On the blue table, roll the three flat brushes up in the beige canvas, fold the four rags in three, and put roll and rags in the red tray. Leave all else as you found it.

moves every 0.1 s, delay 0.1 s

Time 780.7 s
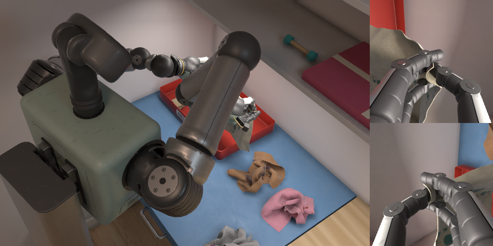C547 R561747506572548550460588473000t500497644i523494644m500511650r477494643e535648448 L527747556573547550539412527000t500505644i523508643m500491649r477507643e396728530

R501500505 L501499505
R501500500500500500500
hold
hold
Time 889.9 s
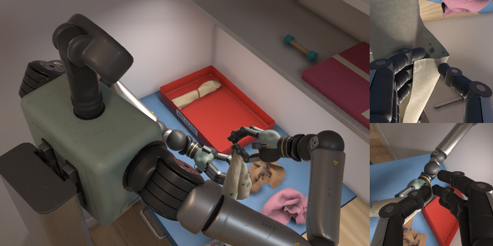C547 R543735454424547545499429571000t500490644i523518647m500507647r477518647e575710350 L546792468584517449552500585017t500518644i523484646m500484646r477484646e429731527

Lt500493498i500503499m500503499r500504499
Lt500488496i500506498m500507498r500507498
Lt500486494i500507497m500508497r500507497
Lt500503502i500498501m500499501r500498501
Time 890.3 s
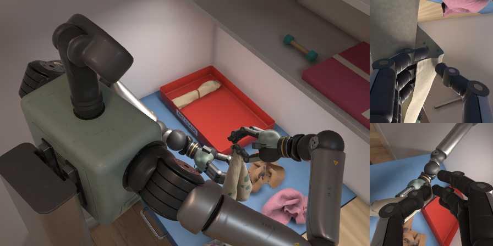C547 R543735454424547545499429571000t500490644i523518647m500507647r477518647e575710350 L546792468584517449552500585005t500511642i523488645m500488645r477489645e429731527

Lt500504502i500498501m500499501r500499501
Lt500501501i500500501m500501500r500500501
Lt500499500m500501500
Lt500500501i500501500r500501500
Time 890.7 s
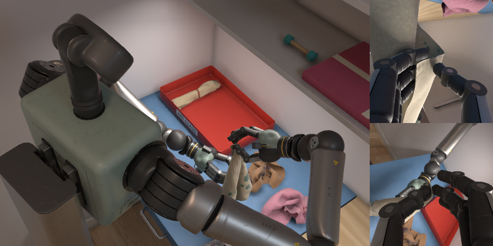C547 R543735454424547545499429571000t500490644i523518647m500507647r477518647e575710350 L546792468584517449552500585004t500511643i523488646m500489646r477489646e429731527

Lt500501501
hold
Lt500501501
Li500499501r500499501
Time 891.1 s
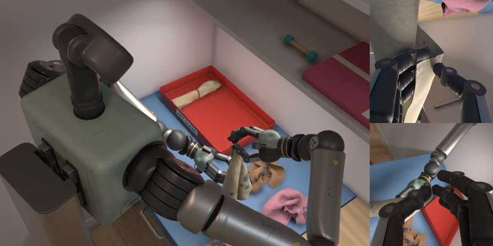C547 R543735454424547545499429571000t500490644i523518647m500507647r477518647e575710350 L546792468584517449552500585006t500512644i523488646m500489646r477489646e429731527

Lt500501501
hold
Lr500501500
Li500501500
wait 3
Lt500495500i500495500m500509497r500496500
hold
Lt500496499i500495500m500508496r500495500
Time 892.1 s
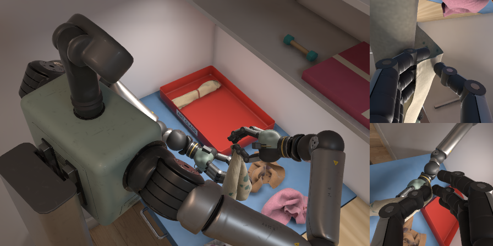C547 R543735454424547545499429571000t500490644i523518647m500507647r477518647e575710350 L546792468584517449552500585001t500511645i523487646m500493645r477488646e429731527

Li500496500m500508496r500495500
hold
hold
hold
